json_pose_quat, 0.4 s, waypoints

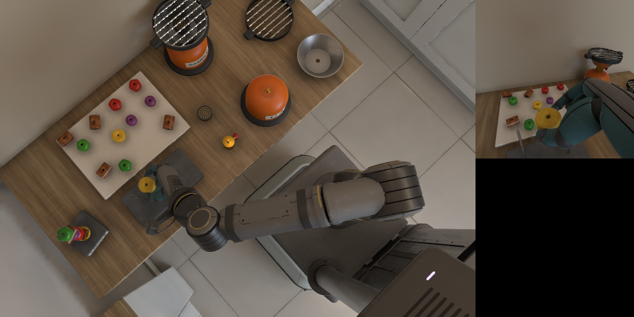R 372 327 204, 37 53 -76, 79 -61 -3, 18, tips 12 18 105, 12 59 105, 6 38 53. Base. Camera 182 243 1084, 12 -11 -99, -66 -75 0
{"arm": {"position": [0.372, 0.327, 0.204], "rotation": [0.168, -0.844, -0.410, -0.303], "gripper": 0.018, "thumb": [0.012, 0.018, 0.105], "index": [0.012, 0.059, 0.105], "middle": [0.006, 0.038, 0.053]}, "base": [0.000, 0.000, 0.000]}

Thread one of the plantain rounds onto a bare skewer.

{"arm": {"position": [0.355, 0.330, 0.209], "rotation": [0.172, -0.823, -0.433, -0.325], "gripper": 0.003, "thumb": [0.013, 0.030, 0.102], "index": [0.014, 0.047, 0.102]}}
